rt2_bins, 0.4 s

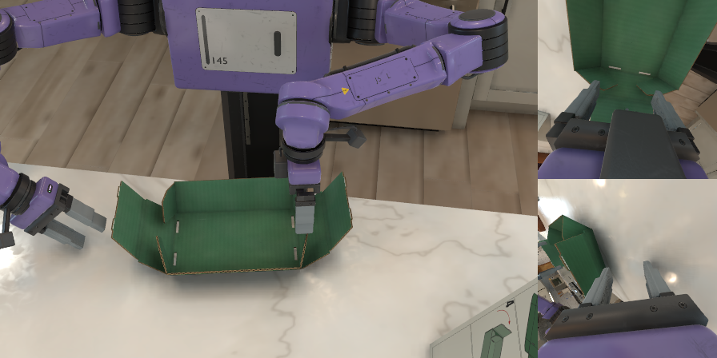R 539 -233 42, -11 67 -73, 11 -72 -68, 55. L 485 141 95, 0 0 -100, -99 -16 0, 94. Base. Camera 1260 197 928, -70 -10 -71, -12 99 -2

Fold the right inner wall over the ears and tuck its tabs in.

0 128 128 128 128 128 128 106 128 128 114 128 128 126 0 128 128 128
